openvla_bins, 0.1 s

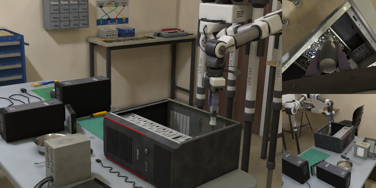R 279 46 1613, 0 96 28, 16 28 -95, 31. Base. Camera 731, 1 -96 -28

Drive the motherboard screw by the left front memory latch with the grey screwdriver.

129 129 128 128 128 128 50 128 128 128
